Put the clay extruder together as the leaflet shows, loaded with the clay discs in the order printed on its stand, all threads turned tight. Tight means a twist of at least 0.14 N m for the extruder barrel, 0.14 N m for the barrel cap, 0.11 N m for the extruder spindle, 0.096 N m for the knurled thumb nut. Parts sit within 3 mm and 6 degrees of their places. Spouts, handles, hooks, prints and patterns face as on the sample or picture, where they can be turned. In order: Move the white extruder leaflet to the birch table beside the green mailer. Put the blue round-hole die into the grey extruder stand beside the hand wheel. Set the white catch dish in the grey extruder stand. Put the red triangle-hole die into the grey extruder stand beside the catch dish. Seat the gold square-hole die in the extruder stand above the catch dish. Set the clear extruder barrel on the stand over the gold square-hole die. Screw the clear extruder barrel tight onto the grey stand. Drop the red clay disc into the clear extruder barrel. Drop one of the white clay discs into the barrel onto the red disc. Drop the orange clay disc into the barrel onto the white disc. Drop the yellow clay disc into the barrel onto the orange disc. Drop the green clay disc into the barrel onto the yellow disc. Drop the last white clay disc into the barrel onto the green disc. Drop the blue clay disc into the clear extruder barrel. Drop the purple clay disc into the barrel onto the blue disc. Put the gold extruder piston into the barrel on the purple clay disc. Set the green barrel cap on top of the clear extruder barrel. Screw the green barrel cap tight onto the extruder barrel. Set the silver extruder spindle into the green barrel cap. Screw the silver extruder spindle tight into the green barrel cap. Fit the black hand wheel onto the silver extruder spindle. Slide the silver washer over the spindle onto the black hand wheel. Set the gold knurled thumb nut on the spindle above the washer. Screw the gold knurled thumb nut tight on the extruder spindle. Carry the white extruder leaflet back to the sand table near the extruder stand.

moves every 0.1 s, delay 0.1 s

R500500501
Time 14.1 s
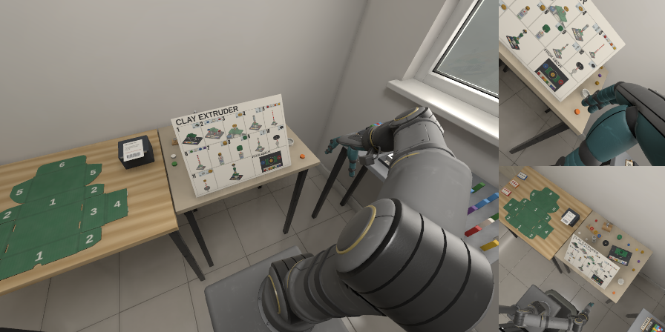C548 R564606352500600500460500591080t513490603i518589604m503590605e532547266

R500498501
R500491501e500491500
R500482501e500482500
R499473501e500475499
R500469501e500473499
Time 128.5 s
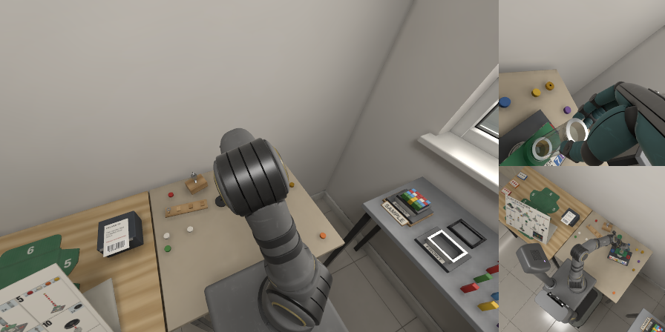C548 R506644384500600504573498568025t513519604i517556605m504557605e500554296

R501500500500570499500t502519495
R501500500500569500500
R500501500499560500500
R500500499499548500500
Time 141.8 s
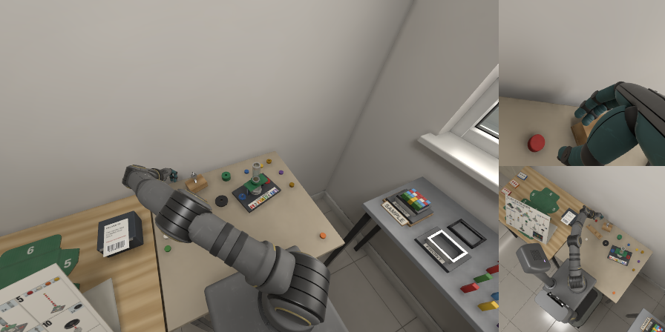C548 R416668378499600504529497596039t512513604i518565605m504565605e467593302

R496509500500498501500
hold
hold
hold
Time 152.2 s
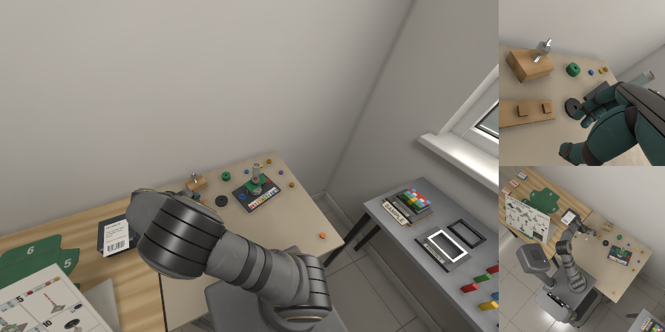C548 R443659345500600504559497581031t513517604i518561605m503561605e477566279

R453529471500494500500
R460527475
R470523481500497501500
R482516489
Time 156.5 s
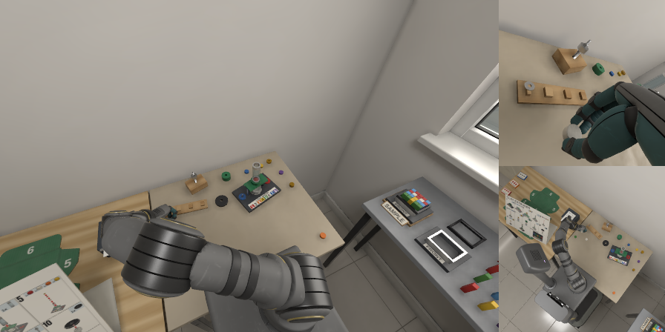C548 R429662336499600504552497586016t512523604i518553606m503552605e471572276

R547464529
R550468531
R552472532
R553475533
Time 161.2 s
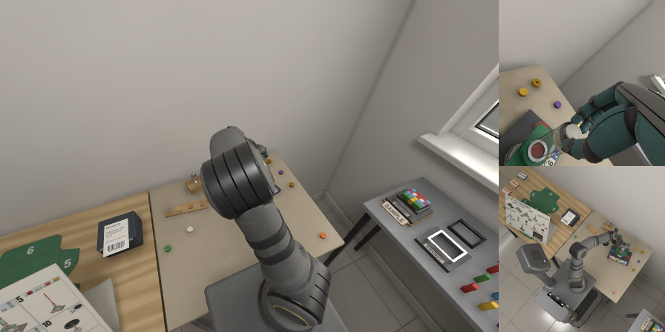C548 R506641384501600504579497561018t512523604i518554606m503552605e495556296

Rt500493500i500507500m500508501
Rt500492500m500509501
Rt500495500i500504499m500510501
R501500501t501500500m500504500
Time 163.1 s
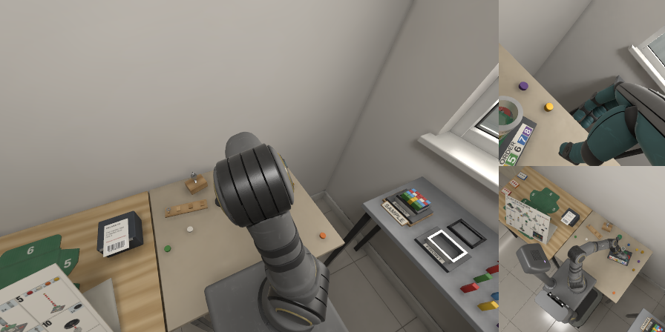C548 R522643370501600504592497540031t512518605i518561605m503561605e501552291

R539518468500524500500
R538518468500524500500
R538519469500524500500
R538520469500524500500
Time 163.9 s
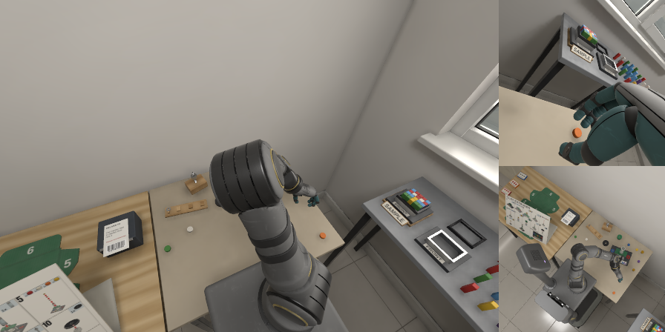C548 R548656349503600503599497485031t512518605i518561605m503561605e498555297

R536525470500523499500
R535527471500522499500
R533529473499519500500
R526527478500513500500
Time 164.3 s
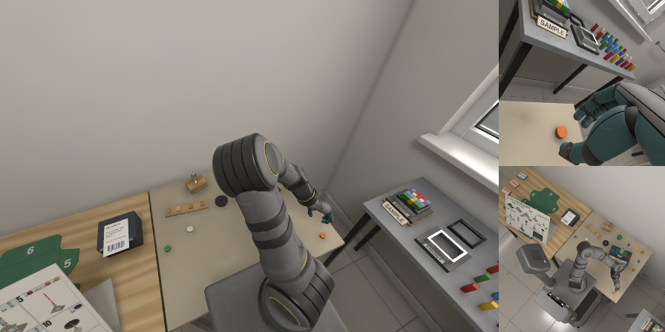C548 R561665338504600501591497459031t512518605i518561605m503561605e498561307

R518523485500508500500
R509515492
R504507497
hold
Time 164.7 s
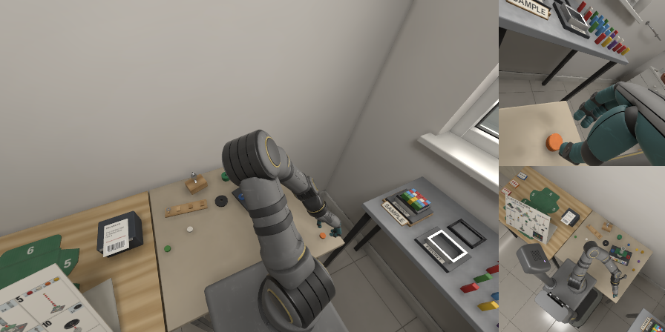C548 R568673332504600501585497448031t512518605i518561605m503561605e500567316

hold
hold
R500505501
R500510501
R500518500
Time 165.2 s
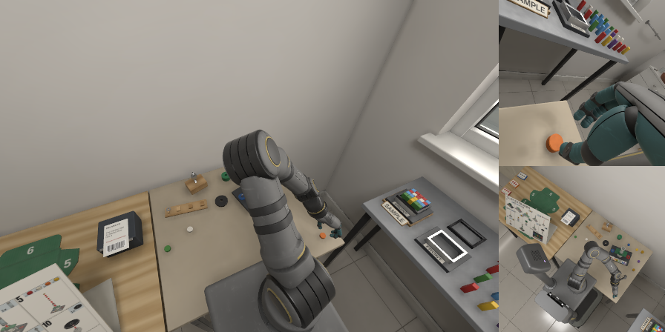C548 R568674332504600501585497447031t512518605i518561605m503561605e500567317

R500523500
R500522500
R500518500
R500511500500500501500
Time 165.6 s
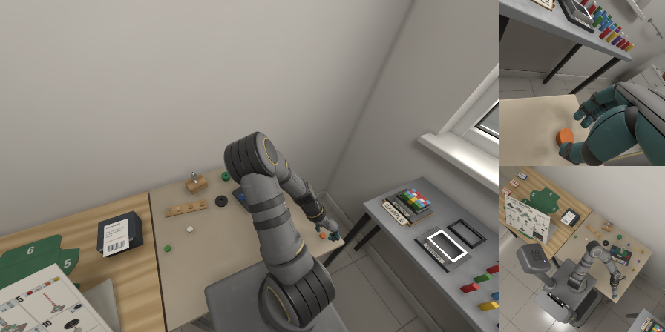C548 R568681332505600501585496447031t512518605i518561605m503561605e500572322

hold
hold
hold
hold
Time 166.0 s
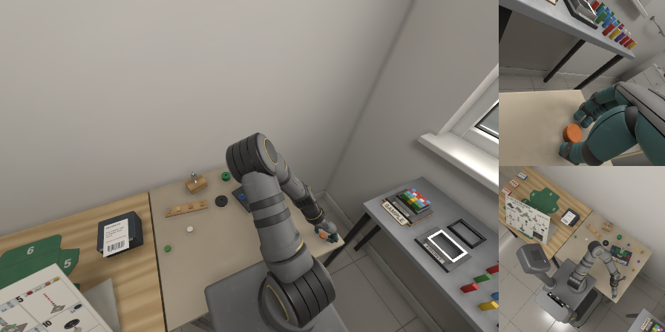C548 R568683332504600501585497447031t512518605i518561605m503561605e500574323

Rt500505500i500496500m500495500
R500499501
Rt500505500i500496500m500495500
R500499501500499500500t500504500i500496500m500495500
Rt500504500i500496500m500495500
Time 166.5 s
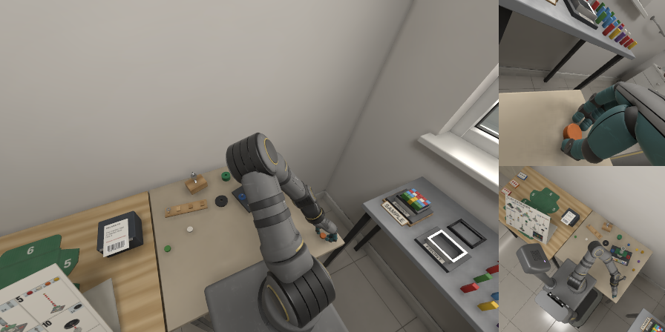C548 R568683332504600501585497447021t513523605i518557605m503556605e501574323

Rt500504500i500496500m500495500
R500500500t500499500i500496500m500500499
Rt500503499i500499500m500499499
Rt501508498i500498499m500497499
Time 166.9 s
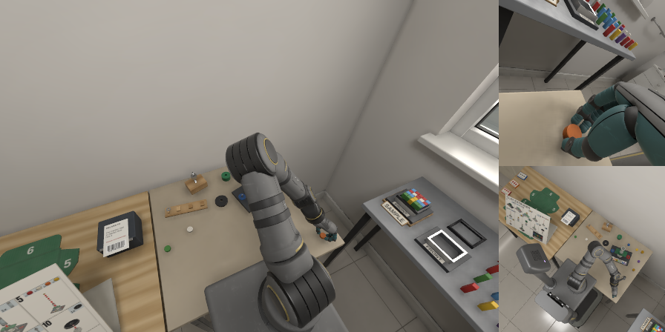C548 R568683332504600501586497448018t513523605i518553605m503553605e500574323

R500498500t501507498m500498499
R500490501500499500500t500505499
R499479502500498500500m500498499
R496463508500495500500
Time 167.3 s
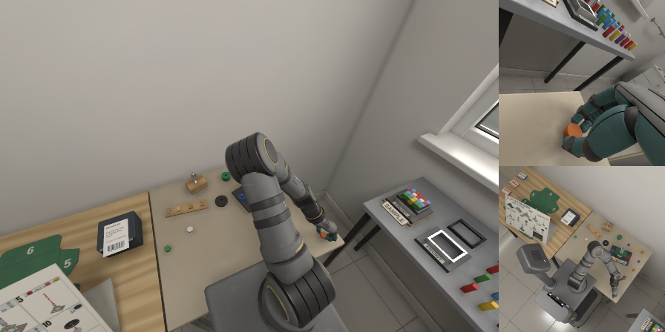C548 R568682332504600501586497449016t513525604i518554605m503553605e500573323

R492451515500491500500
R485446525500487500500e499464456
R479446532500483499500t500506499m500497500e502467455
R473450539500481499500i499497499e504474459
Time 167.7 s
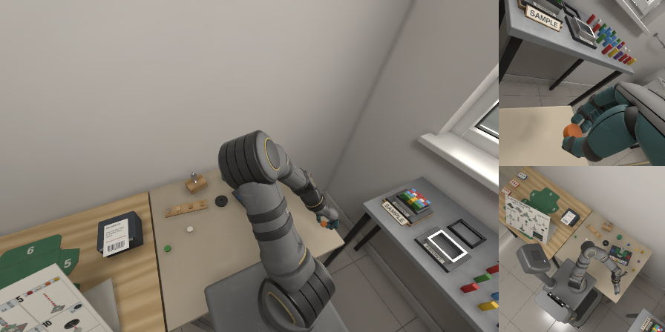C548 R565666338503600501591498458016t513525605i518554605m503553605e499563312

R468455543499480499500
R463461545499480500500t500506498
R459465546500480500500
R455469546500480500500
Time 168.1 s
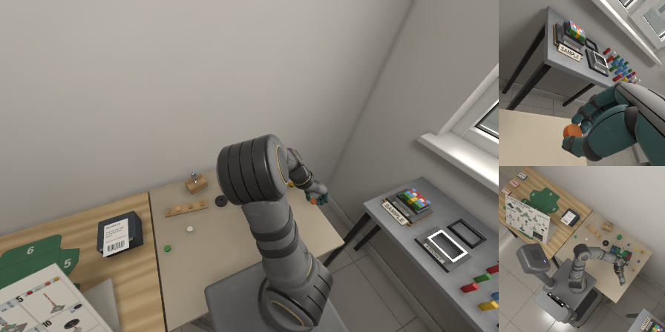C548 R554651352504600502598497480016t513525604i517554605m503553606e500555299

R452473545500480500500
R449477543500480500500
R447480541500480500500
R444483539500480500500
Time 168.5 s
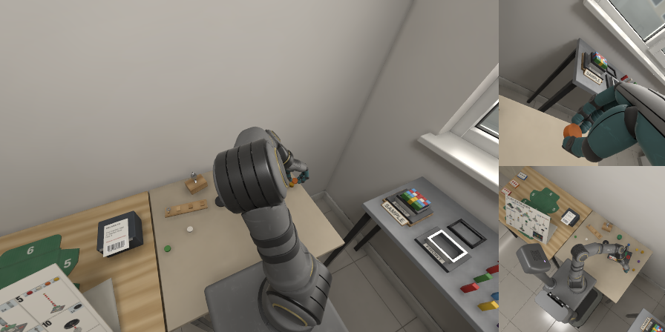C548 R537641367503600502600496504016t513525604i517554605m503553606e500554296

R442486537500480501500
R441490533500482501500
R443494528501485501500
R452500521501490500500
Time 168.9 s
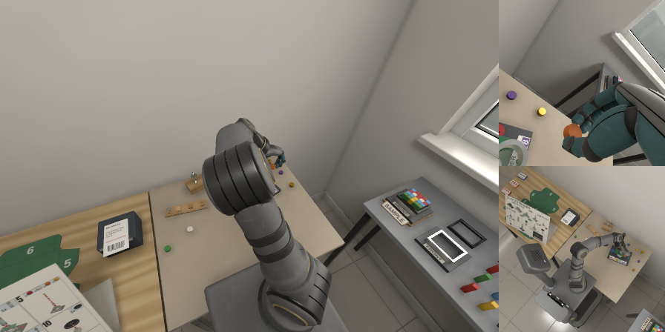C548 R518637379503600503597497526016t513525604i517554605m503553606e496557297

R464503514
R480504508
R492502503500499501500t499506499m501496498
R498501501
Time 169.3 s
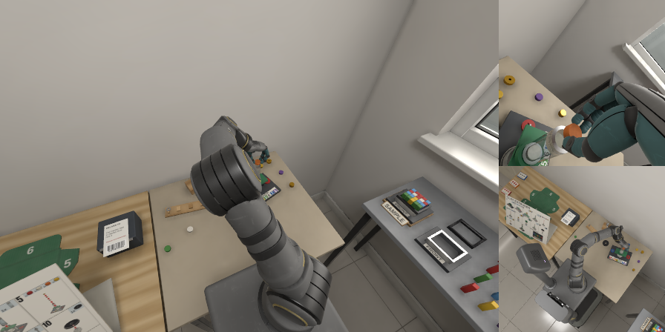C548 R506638384503600504595496532016t513525604i517554605m503553606e491560299

hold
hold
R501501501
R501503500
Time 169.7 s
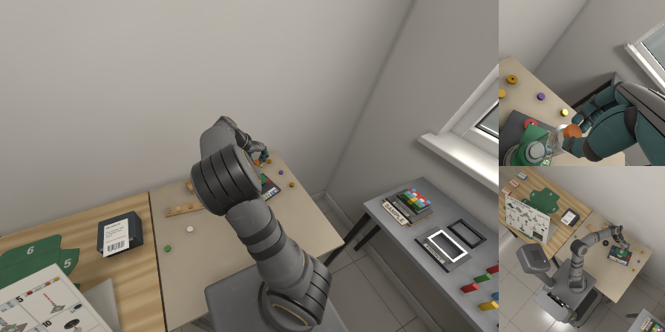C548 R506638384502600504594497533016t512524605i517554605m504553605e491561299

R500504500
R500505500500501500500
R500505501500504500500
R501504501500508500500
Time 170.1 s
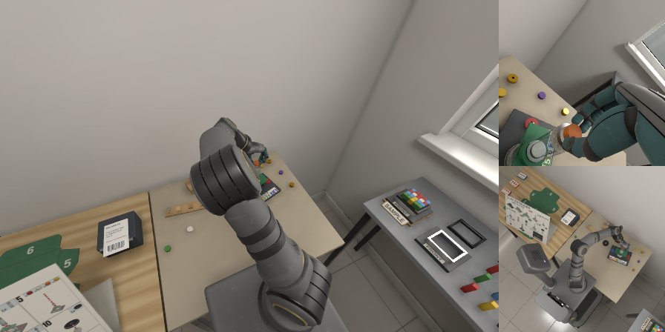C548 R506639384502600504595497532016t512524605i517554605m504553605e490561300

R501503501500514500500
R501503500500519500500
R501502500500522500500
R500502500500522500500
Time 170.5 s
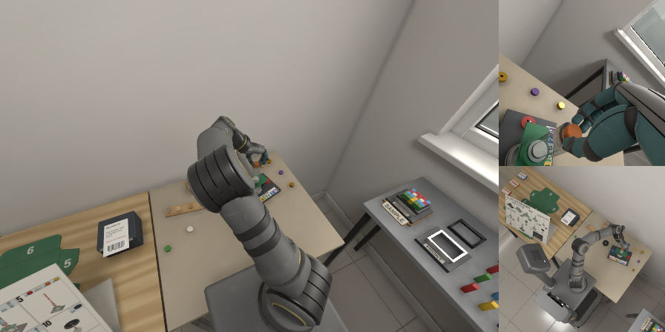C548 R506640384503600503599497516016t512524605i517554605m504553605e488564303

R501501501499517500500
R500501501499510500500
hold
R500501500
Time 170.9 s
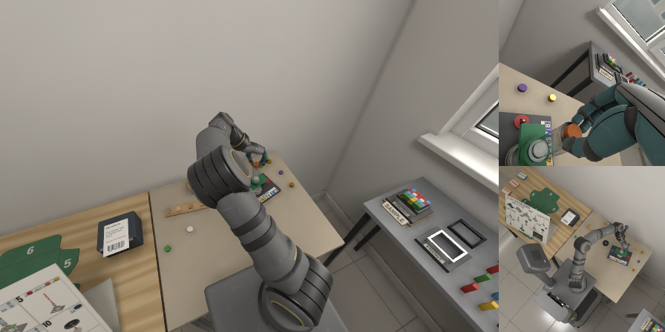C548 R506641384503600502600497497016t512524605i517554605m504553605e486568307

hold
hold
Rt500503499i500499500m500499500
Rt499500500i500499500m500500501
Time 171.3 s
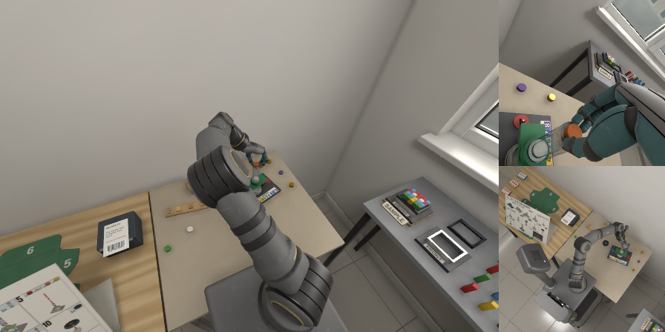C548 R506641384503600502600497497016t512524605i517554605m504553605e486569307

Rt500499500i500501500m500501500
R501501500500499500500t500498500i500502500m500502500
Rt500498500i500503500m500503500
Rt500498500i500503500m500504500
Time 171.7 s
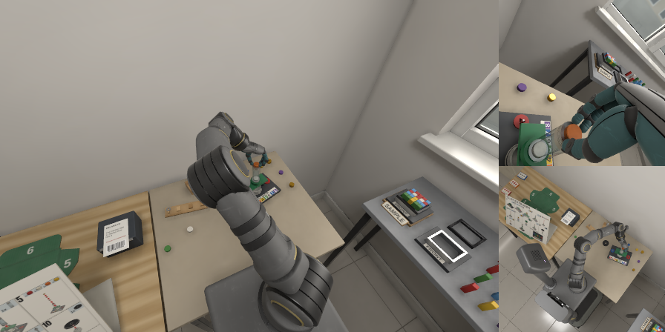C548 R506641384503600502600497497019t512522605i518555605m504553605e486569307

Rt500494500i500505500m500509501
Rt501494500m500509501
Rt501496500m500508501
Rt501500500m500501500
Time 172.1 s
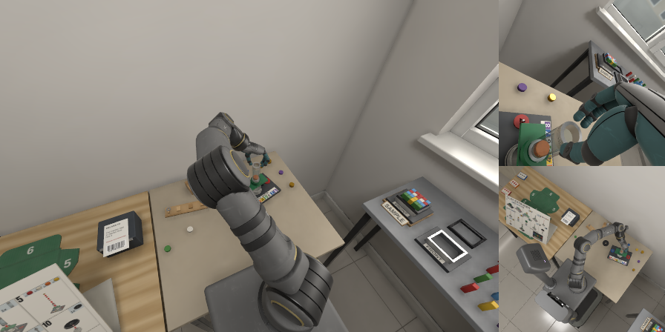C548 R506641384503600502600497498031t512517605i518560605m504562605e486568307

R500496502m500498500
R501490504500499500500
R502489510500497500500
R505495519500494500500
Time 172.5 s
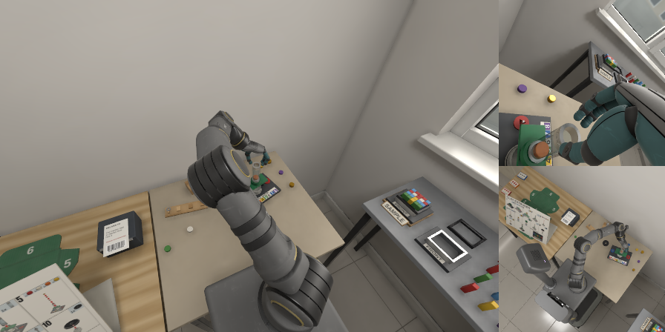C548 R506639384503600502600497498031t513518605i518561605m504561605e486568307

R507508529500490500500
R508522538500486500500
R509534543500483500500
R510542544501481500500
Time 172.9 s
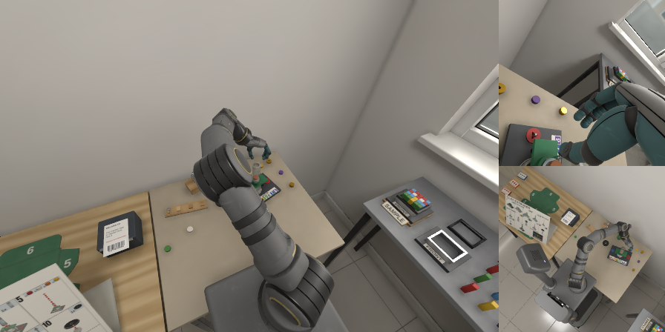C548 R508643394503600502599496510030t513518605i518561605m504561605e487572312

R510546544501481501500
R510549542501480501500
R509549540500481501500
R508547538501482500500
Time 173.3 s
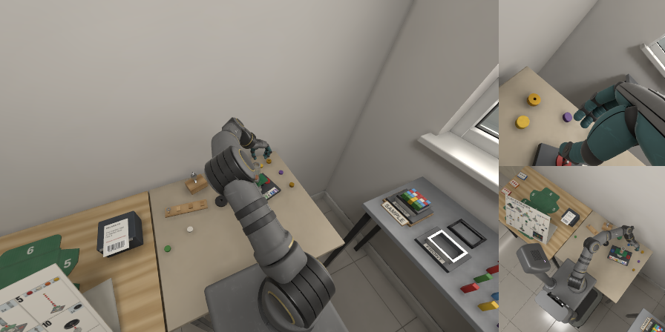C548 R511658409502600503595497532030t513518605i518561605m504561605e489582322

R507541532501485500500
R505533524501490500500
R504522515
hold
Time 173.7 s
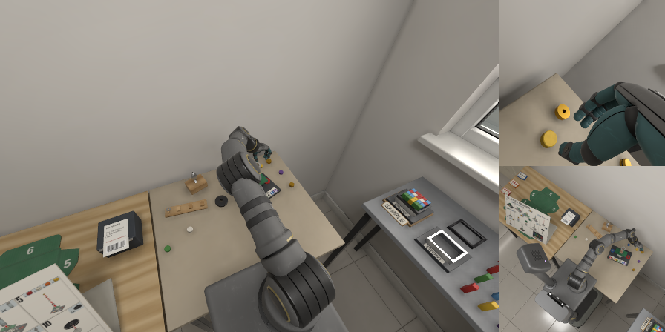C548 R513671419502600503588496547030t513518605i518561605m504561605e493594330

R501504503500499501500
hold
hold
hold
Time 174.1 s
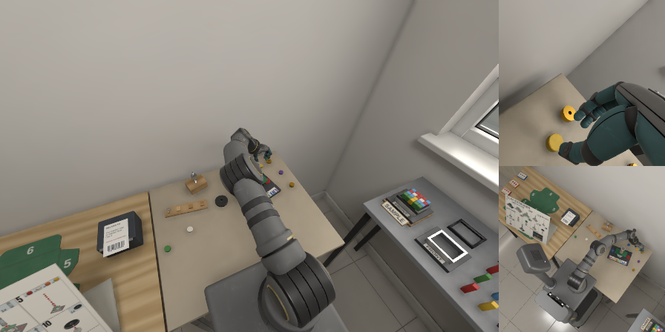C548 R513673420502600503588497548030t513518605i518561605m504561605e494597332

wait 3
R500499500
hold
hold
R500505499
R500511499501500500500
R500519499
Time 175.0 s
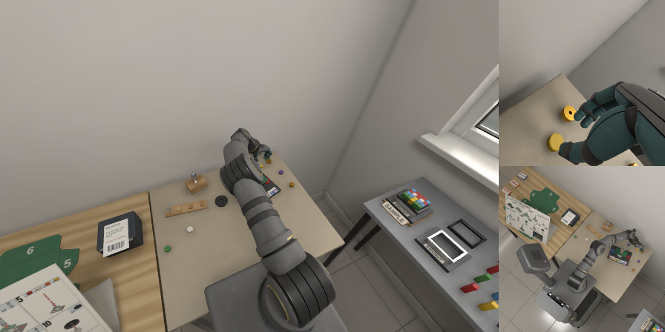C548 R513674420501600503588497548030t513518605i518561605m504561605e494597332

R501523500
R501522500
R501518500
R500511500
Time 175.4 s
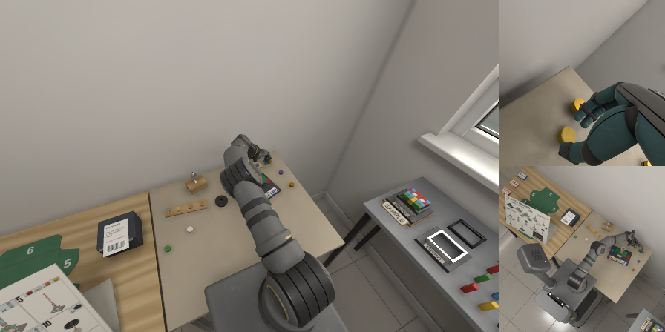C548 R513681420502600504588497548030t513518605i518561605m504561605e494601332

hold
R500501500
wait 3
Rt500506500i500496501m500495500
hold
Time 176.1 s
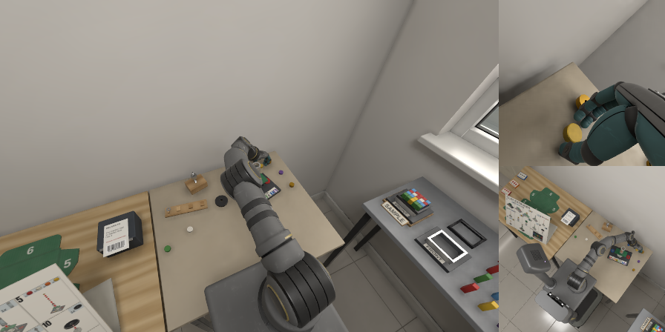C548 R513683420502600504588497548030t513518605i518561605m504561605e494603333

Rt500506500i500495500m500494500
Rt500505500i500493500m500494500
R501499500500499500500t500505500i500493500m500494500
Rt500500499i500498500m500496500
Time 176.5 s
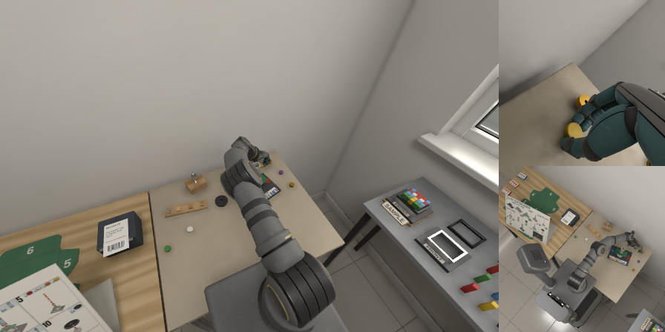C548 R513683420502600504588497548018t513524605i518555606m504554606e494603333

Rt500505498i500497498m500499499
R500500500t500509497i500496498
hold
R500498500m500498499
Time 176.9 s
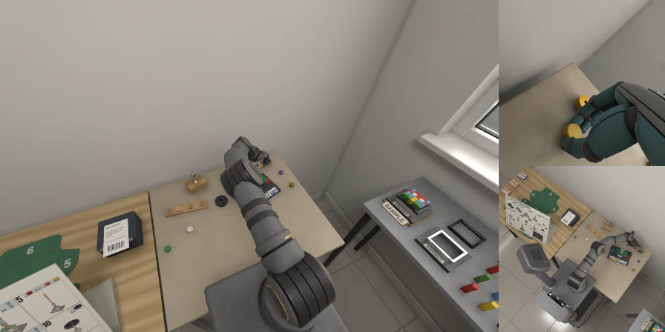C548 R513683420502600504587497549016t513524604i518553605m504553606e494603333

R500491500t501507499m500497499
R500482500500499500500
R500467499500497500500
R500454497500494500500
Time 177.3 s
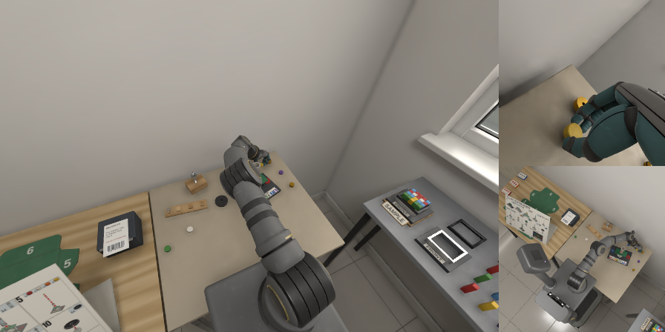C548 R513681420501600504587497549016t512525605i518553605m504553605e494601332

R500444494500490500500
R499439490499487500500
R498439485499485500500
R496440479499484500500
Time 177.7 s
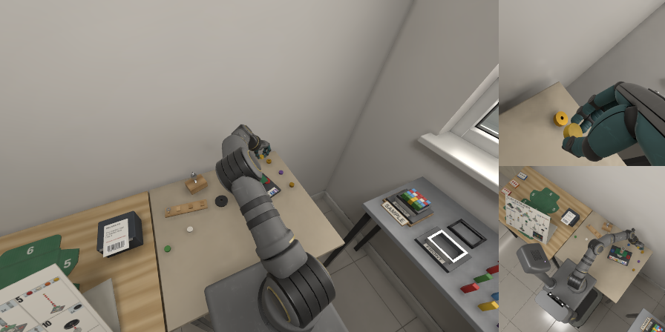C548 R513664419501600505582497557016t513525605i518553605m504553605e493586327

R494444471500484500500
R492450463500484500500
R491459454500484499500
R490469448499484499500
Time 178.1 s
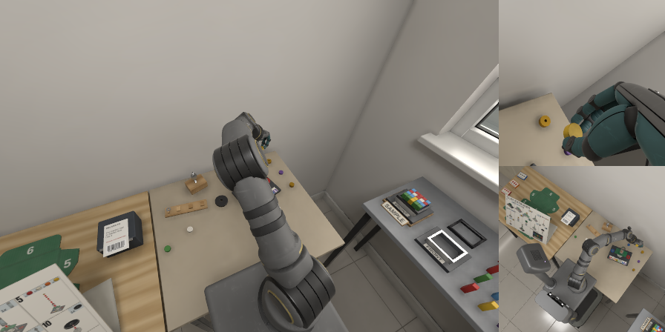C548 R511644410500600505570496572016t513525605i518553605m504553605e496568314

R489482445499485500500
R489493446499487500500
R491501456499491500500
R494505468499495500500
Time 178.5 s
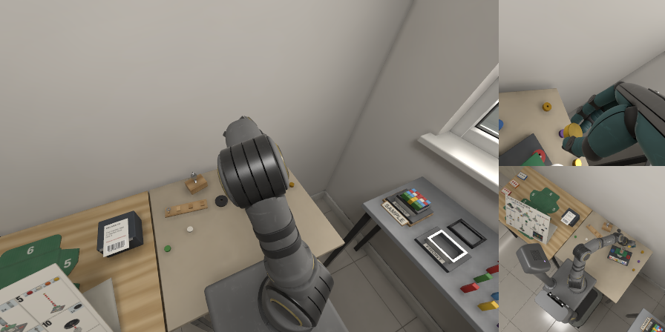C548 R507636392500600505556496583016t513525605i518553605m504553605e501554297

R497505482
hold
hold
hold
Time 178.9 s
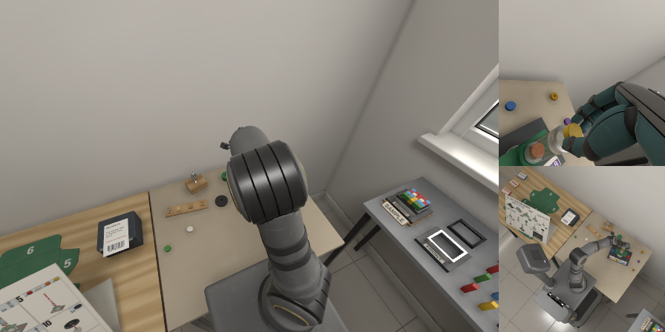C548 R506638383500600504552496586016t513525605i518553605m504553605e504551291

hold
R500501501t502507498
R500503501
R500504501
R501505501
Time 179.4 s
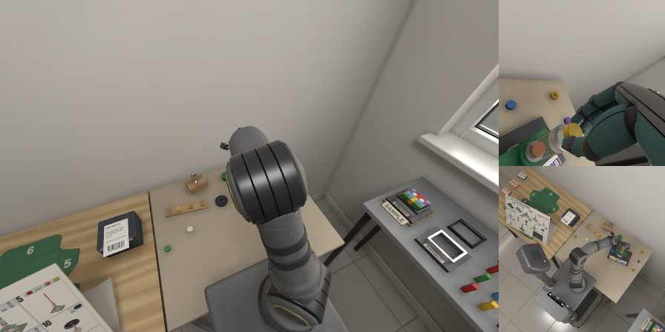C548 R506638383500600504552497585016t514525605i518554605m504553605e504551291

R501505501500503500500
R500505500500508500500
R500503500500514500500
R500503500500519500500
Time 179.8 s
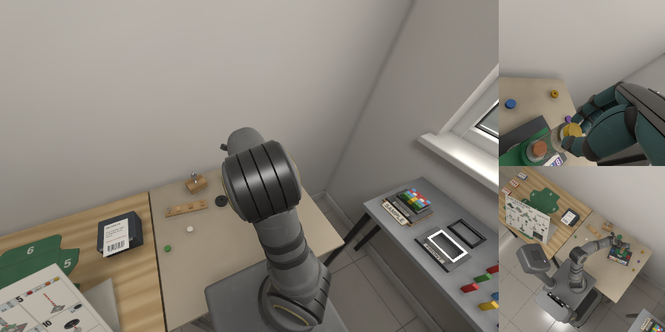C548 R506640383500600504555497584016t514525604i518554605m504553605e502552292

R500502501500522500500
R500502501500522500500
R500501501500517500500
R501501501500510500500
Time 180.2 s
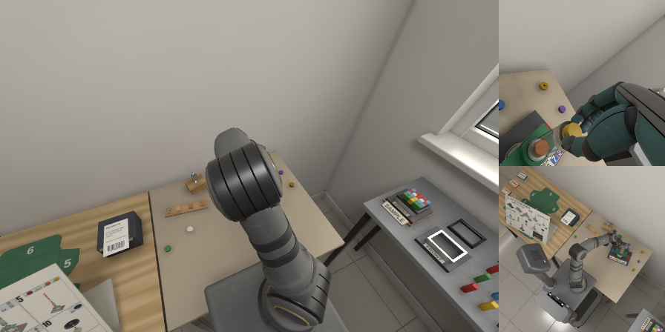C548 R506641383501600504573497569016t514525604i518554605m504553605e497555294

hold
R501501500500502500500
hold
hold
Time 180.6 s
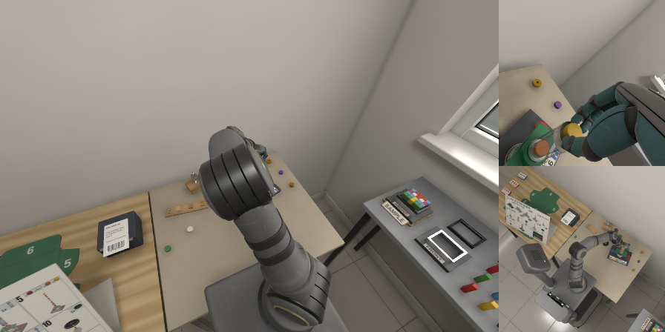C548 R506641384501600504579497562016t514525604i518554605m504553605e495556295

hold
Rt500503499i500498499m500499499
R501501500500499500500t499500500i500499500m500499500
Rt500499500i500501500m500501500
